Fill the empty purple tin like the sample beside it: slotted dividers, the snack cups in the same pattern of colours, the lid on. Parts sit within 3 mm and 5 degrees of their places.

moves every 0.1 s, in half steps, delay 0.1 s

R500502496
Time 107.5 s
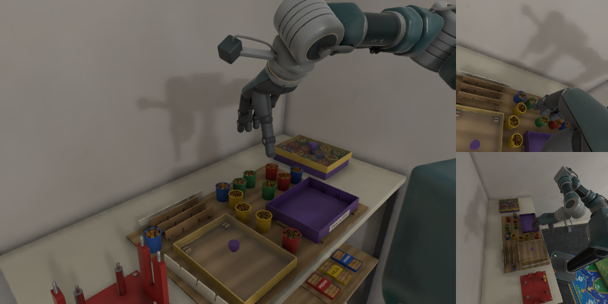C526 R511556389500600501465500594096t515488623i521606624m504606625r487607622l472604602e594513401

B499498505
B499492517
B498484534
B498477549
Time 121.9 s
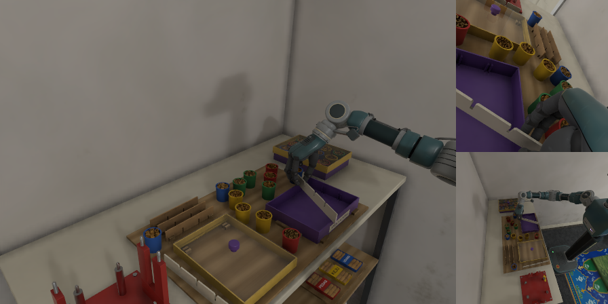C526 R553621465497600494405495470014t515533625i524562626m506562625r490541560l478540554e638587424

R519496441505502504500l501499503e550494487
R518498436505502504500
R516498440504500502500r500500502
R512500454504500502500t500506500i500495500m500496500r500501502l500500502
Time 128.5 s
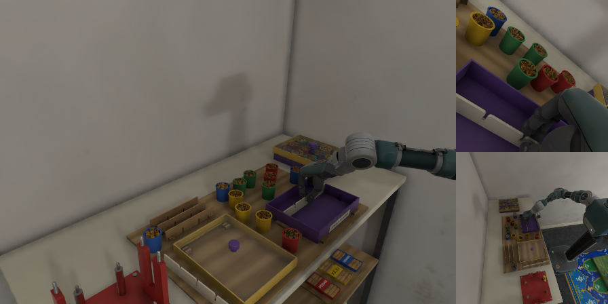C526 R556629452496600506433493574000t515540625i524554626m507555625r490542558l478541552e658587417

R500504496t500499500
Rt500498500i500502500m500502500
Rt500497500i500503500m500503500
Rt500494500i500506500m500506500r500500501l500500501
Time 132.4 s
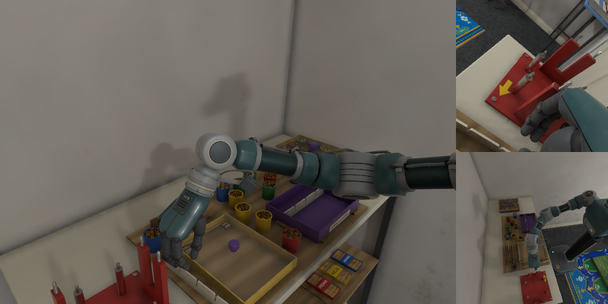C526 R479615376505600505433507426013t515533624i524560625m507561625r490540566l479539559e569586406

hold
hold
R509516499
R515534503
R514548501
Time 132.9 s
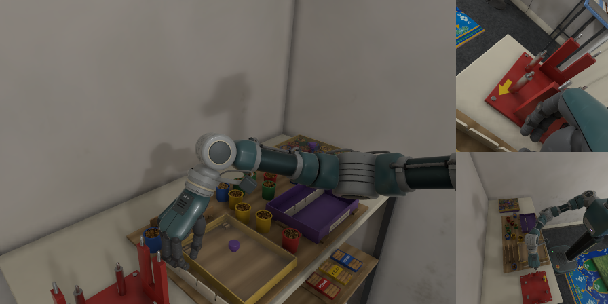C526 R480616377505600505433507426013t515533624i524560625m507561625r490540566l479539559e569586406

R505552497
R500552496
R501546497t500503500i500498500m500497500
R501532497t500505500i500496500m500495500
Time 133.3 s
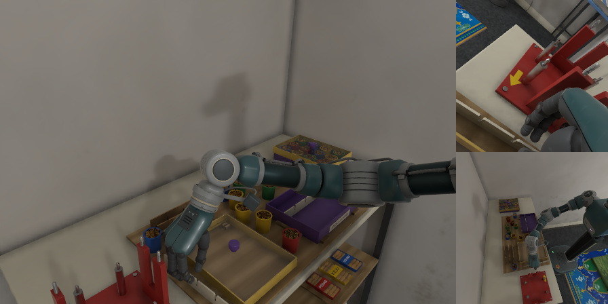C526 R481626377505600505433507426013t515533624i524560625m507561625r490540566l479539559e572591405

R502522496t500505500i500496500m500495500
Rt500505500i500495500m500495500
R501504497t500505500i500495500m500495500
Rt500505500i500495500m500495500
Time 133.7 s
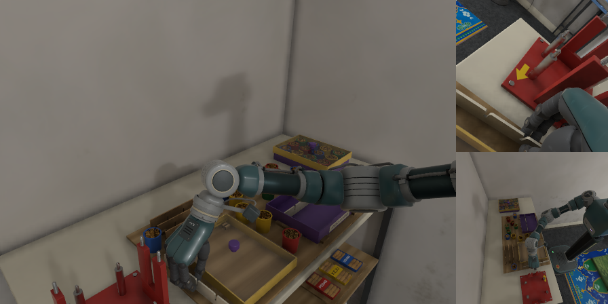C526 R481631377505600505433507426003t515538624i524556625m507556625r490540566l479539559e573593404

R499498498t500502499i500499499m500499499
R501480497t501507497i499498499m499497498r500500499l500500499
R501458497t501508497r500500497l501500497
R503432501500502500500t501509497i499496499m499496498
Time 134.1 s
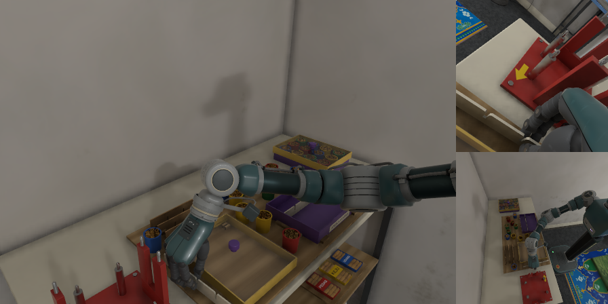C526 R481630377505600505433507426000t515539625i524554625m507554626r490540566l479539559e573593404

R510418506502506499500t501507498r500500497e500460528
R528422521501516497500r500500497l500500498e519462540
R550440538500526493500l500500498e541476546
R574466559500540488500r500500497l500500498e569494550
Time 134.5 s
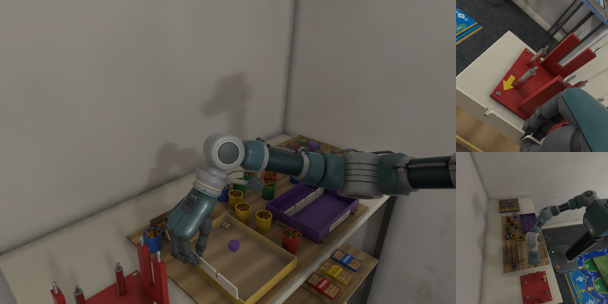C526 R484614379506600505429508430000t515540624i524554626m506554625r490540562l479539556e573586409

R590486570500550488500l500501498e589502553
R597498575499554487500
R598502577501554486500r500501498l500501498
R597502575501554486500
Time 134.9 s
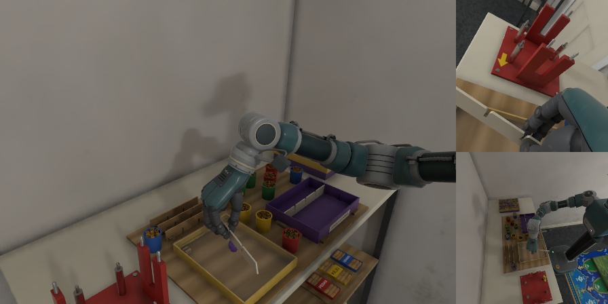C526 R501610394514599501411513456000t515540624i524554626m506554625r490540559l479540554e590587420

R597502575501554486500
R598502577501554486500t500507498r500501499l500501499
R598502577501554486500
R598502577499554487500
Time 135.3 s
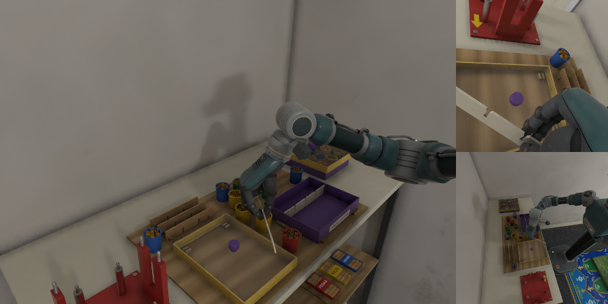C526 R522610410523597494403522494000t515540624i524554626m506554625r490541558l478541552e610586426

R598502577499554487500
R598502577501552486500
R598502577501552486500
R593502573501550486500
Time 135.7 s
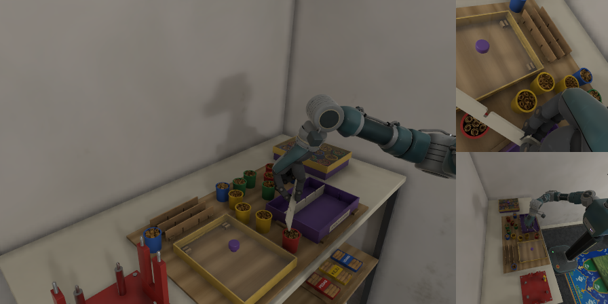C526 R542610427527595484410531531000t515540624i524554626m506554625r490542557l478541552e630582428

R588506567502548487500e570468496
R572516555501540490500
R556528541500530493500
R533538525501518495500
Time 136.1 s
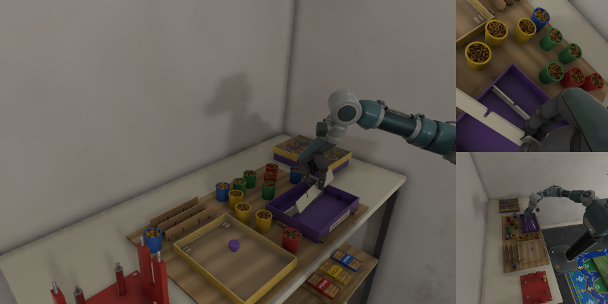C526 R560611441528593475428538559000t515540624i524554626m506554625r490542557l478541552e645577427

R518544511502510496500
R505530501
hold
R501500497
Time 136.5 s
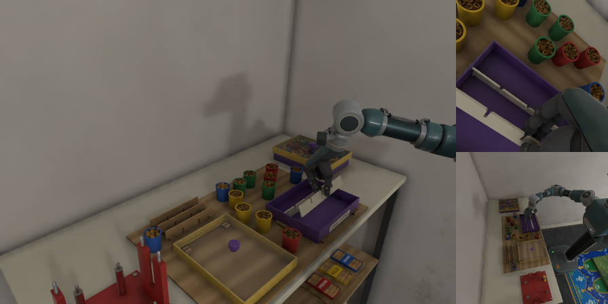C526 R565619445528592472435539565000t515540624i524554626m506554625r490542557l478541552e649577425

hold
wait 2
R499500494
hold
hold
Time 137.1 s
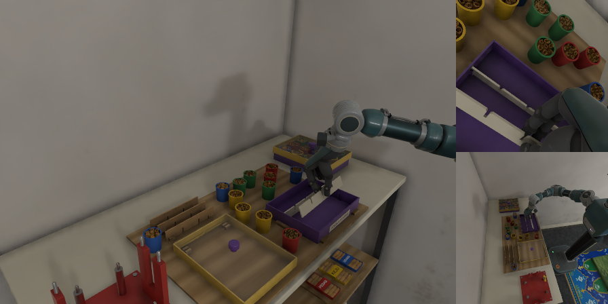C526 R565619445528592473435539565000t515540624i524554626m506554625r490542557l478541552e649577425

hold
R500506496499500498500
R500512496
R500516496499502498500
R500516496i499495498r499501500
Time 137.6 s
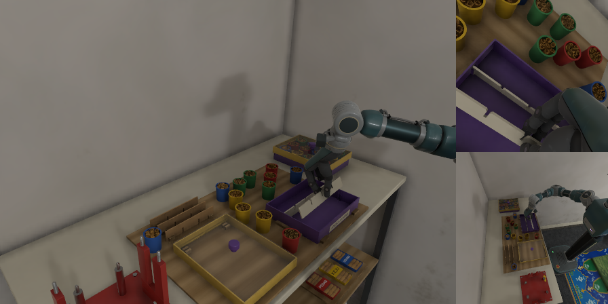C526 R565620445528592472435540565000t515540624i524554626m506554625r490542557l478541552e648578425

R499512494500500500500
R496508493
R497508495499500503500
R500510496498500504500
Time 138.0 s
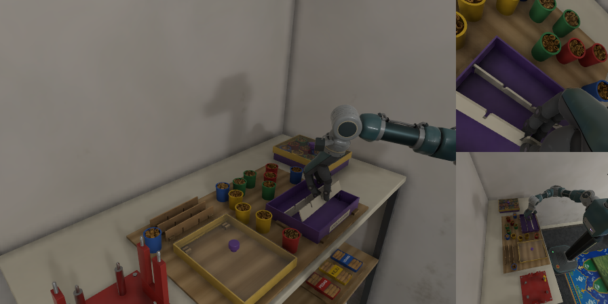C526 R565622444528592472435540565000t514540624i524553625m506554625r490542557l478541552e648578425

R503510498496500505500
R502510499
R502510499498500501500
R499508498
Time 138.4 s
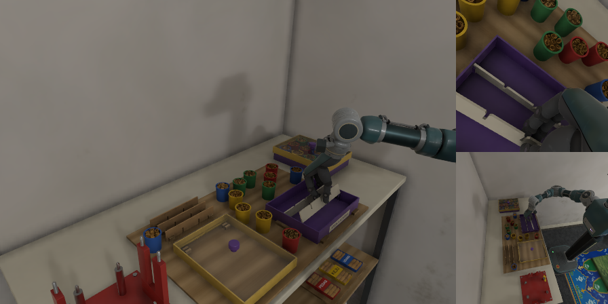C526 R565624444526592470434540564000t514540624i524553625m506554625r490542557l478541552e650579424

R499506498
R499504498501500502500
R502504496512500512500
R505504493522500522500
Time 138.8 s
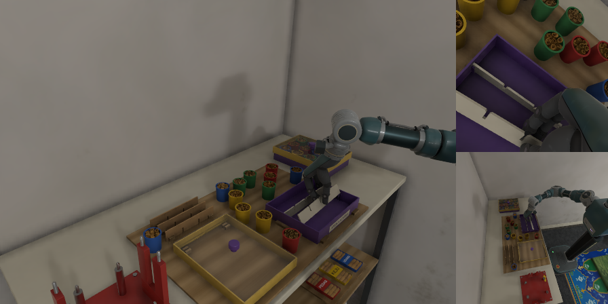C526 R564625445526592469434540564000t514540625i524553625m506554625r490542557l478541552e650579424

R509504488531500529500
R511506487534500531500
R513508486534500531500
R510510485532500530500
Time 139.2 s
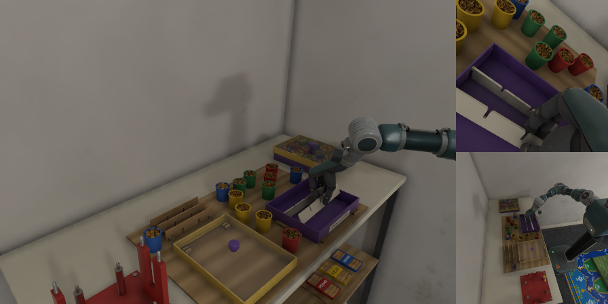C526 R565625444508599487429514569000t514540624i524553625m506554625r490542557l478541552e662575420

R506510487518498519500
R504510491507498508500
hold
hold
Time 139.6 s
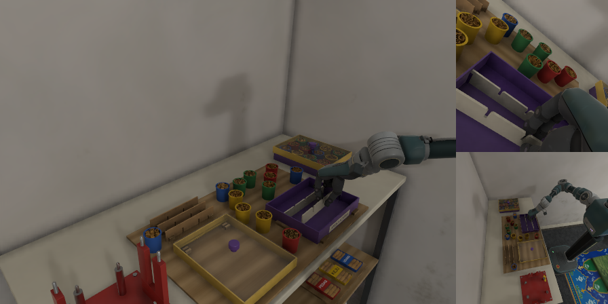C526 R566625443493600502428494570000t514540624i524553625m506554625r490542557l478541552e670570417

R500502496
R500496496499500498500
R497496499489502490500
R494498501480504482500
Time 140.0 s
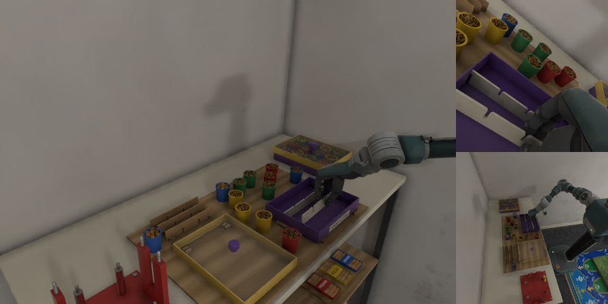C526 R566625443494600501428494570000t514539625i524553625m506554625r490542557l478541552e669570417

R492500502476504475500
R492500502475502473500
R494500501473502474500
R494500501474504476500
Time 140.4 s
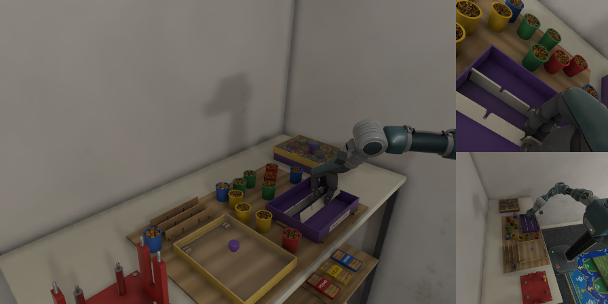C526 R565625444509599486431517570000t514539625i524553625m506554625r490542557l478541552e661576421

R496500498484502484500
R498500497
Rt502508497m500497499
hold
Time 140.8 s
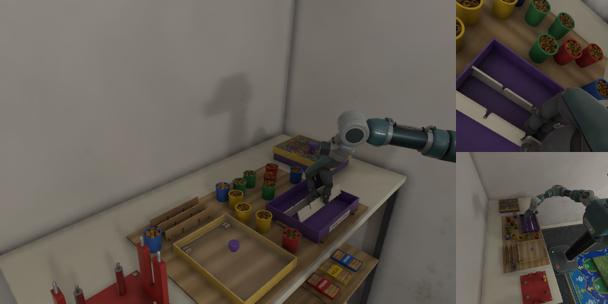C526 R565624444520594474435533568000t514539625i524553625m506554625r490542557l478541552e653579423

hold
hold
R499502498
hold
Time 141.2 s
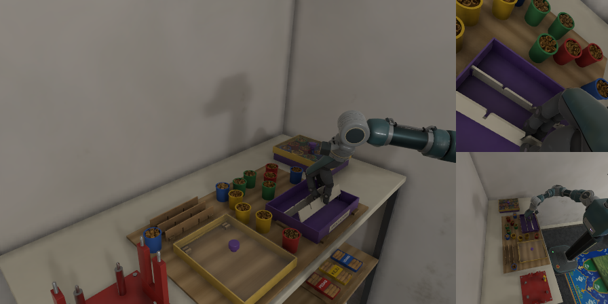C526 R565624444520594474435533568000t515539624i524553625m506554625r490542557l478541552e653579423

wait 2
R499504498499500494500
R499506498498502489500
R496508498
R498506497
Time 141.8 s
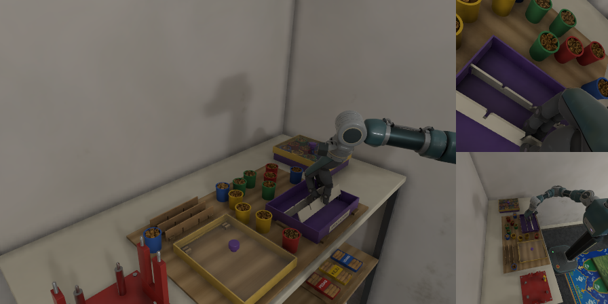C526 R565625444524593473436536568000t515539624i524553625m506554625r490542557l478541552e651580424

R501506497
R501504497503500501500
R502504496512500509500
R505504493521500520500
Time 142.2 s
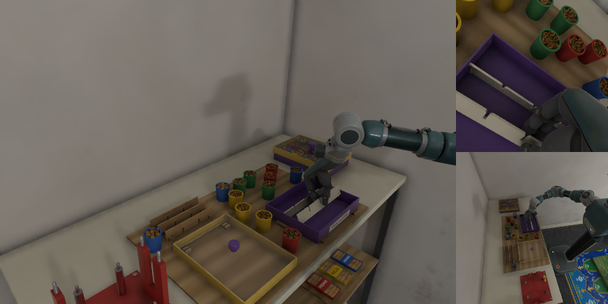C526 R565626444524593474437536569000t515539624i524553625m506554625r490542557l478541552e650580424

R507504489531500529500
R509506488533500532500
R509506488533498532500
R508506486532498530500e555456479
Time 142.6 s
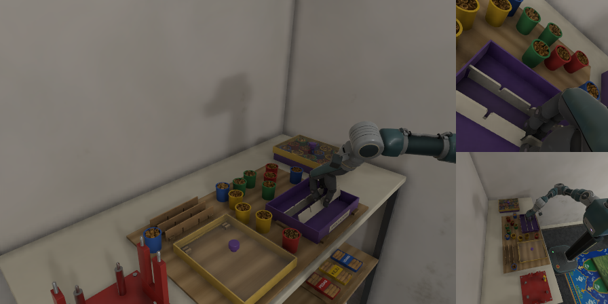C526 R565627444507599491433511573000t515539624i524553625m506554625r490542557l478541552e662576420

R505504488521498520500e534468487
hold
hold
hold
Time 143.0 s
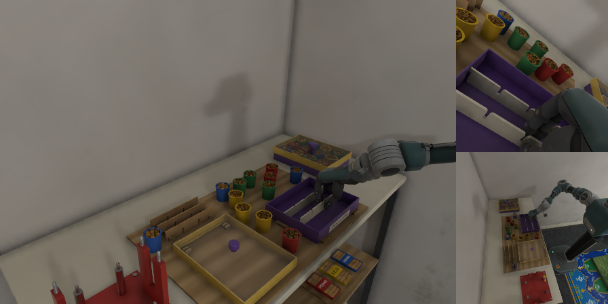C526 R566627443492600506432490573000t515539624i524553625m506554625r490542557l478541552e669571417

R501508497
R502516496
R501520495501500502500
R500518496t501506498i499498499m500498499
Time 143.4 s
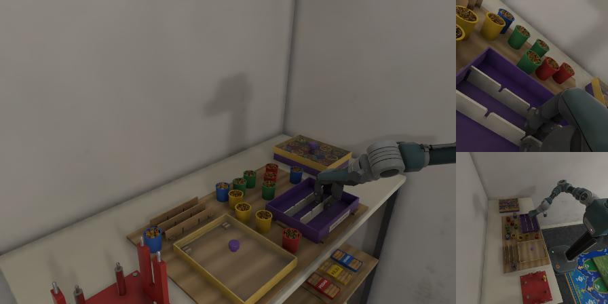C526 R566629443492600506432490573000t515539624i524553625m506554625r490542557l478541552e669571417

R500514496t500502500i500499500m500499500
Rt500499500i500501500m500501500
R500504496t500499500i500501500m500501500
Rt500498500i500502500m500502500
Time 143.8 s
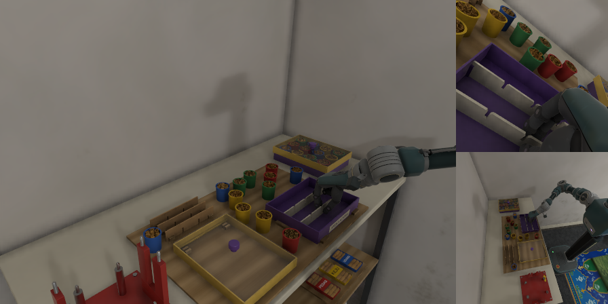C526 R566631443491599506432489573001t515538625i524554625m506554626r490542557l478541552e669572416

Rt500497500i500503500m500503500
Rt500494500i500506500m500507500r500499501l500499501
Rt501493500i500506500r500500503l501498503
Rt501493500r500500504l501498503
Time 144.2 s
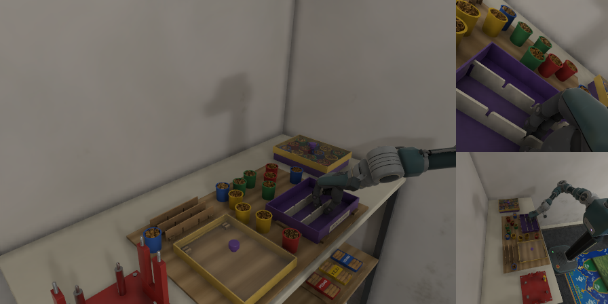C526 R566632443491599506432490573007t514536624i524557625m506558625r490542557l478541552e669572416

Rr500499504l501499505
Rt500496500i500501500r500500502
Rr500500502l500500504
Rt500498500r500500502l500500502
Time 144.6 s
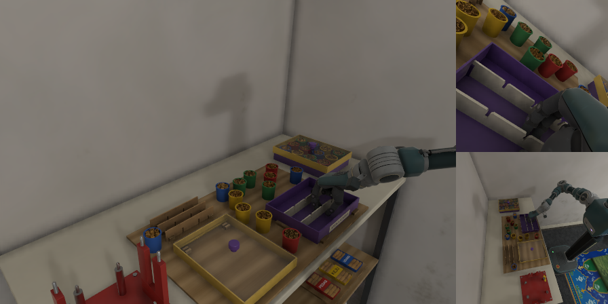C526 R566632443491599506432490573017t515530624i524561625m506562626r490541562l479539557e669572416

Rt500499500r500500502l500500502
Rr500500502
R500486496t500501501
R500460496r500499501
R493434495t500504500i500499500m500499499r500499501
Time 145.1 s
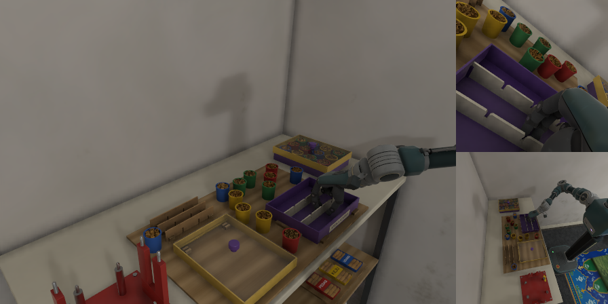C526 R566630443491599506432490573018t515529624i524562625m506562626r490541565l478539560e669572416

R482422492t500505499i500498500m500497499r500499500l501500499
R454428488t500503500i500499500m500499500r500499501l501500500
R420450482t500504499m500499500r500499500
R394474476t500500501r500500501
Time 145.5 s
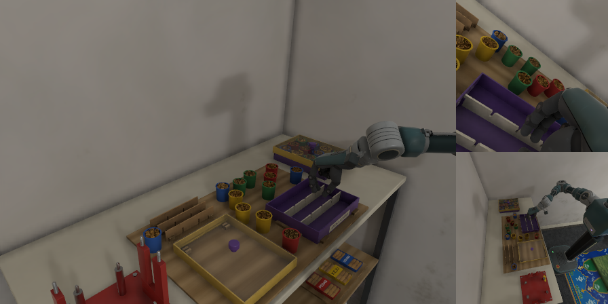C526 R560615442491599506432489573012t515533624i524560625m506560625r490540566l479539559e666571418

R378492474503500501500
R374498474t500499500e365560519
R373502472503498501500e365542511
R373500472e368528503
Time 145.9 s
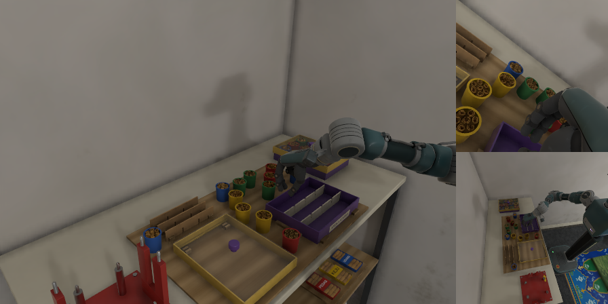C526 R534612437491599507432488572012t515533625i524560625m506560625r490540566l479539560e640588423

R373500472e370520495
R371500473e373510488
R371502473503498501500e379500483
R373500472
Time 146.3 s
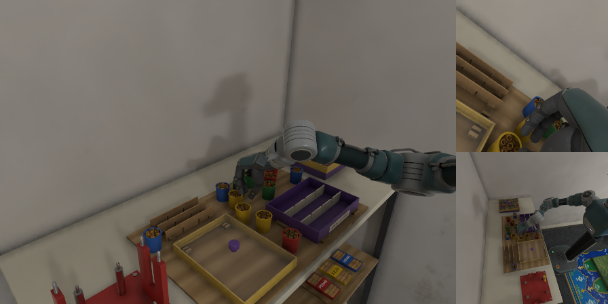C526 R508612432491599508431488571012t515533624i524560625m506560625r490540566l479539560e611593422

R375502473
R386506476
R405512479
R431522485502498503500
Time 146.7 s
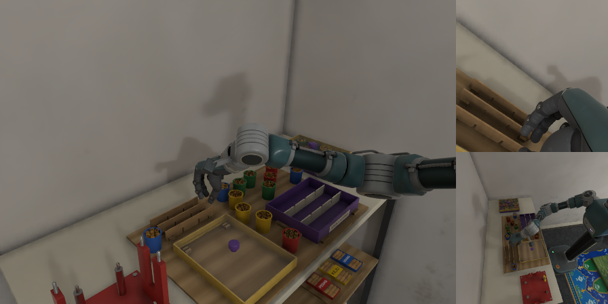C526 R483612427491599509430487571012t515533624i524560625m506560625r490540566l479539560e587591415

R457538490
R479536496501500502500
hold
R499506498
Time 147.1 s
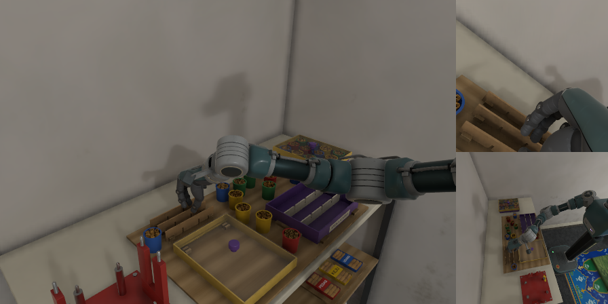C526 R474618426490599509430486570012t515533624i524560625m506560625r490540566l479539560e579591410

hold
hold
hold
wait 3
R501524497
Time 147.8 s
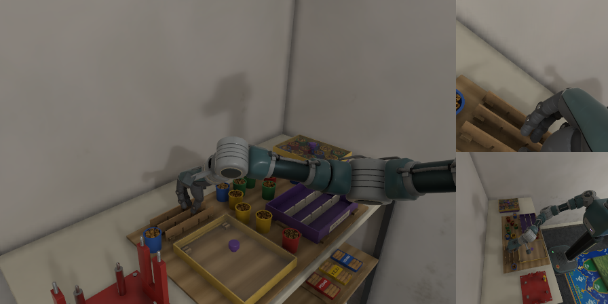C526 R474618426490599509430486570012t515533624i524560625m506560625r490540566l479539560e579592410

R501546497
R502556496e508512498
R502550496t500502500i500498500m500498500
R502538496t500504500i500496500m500496500
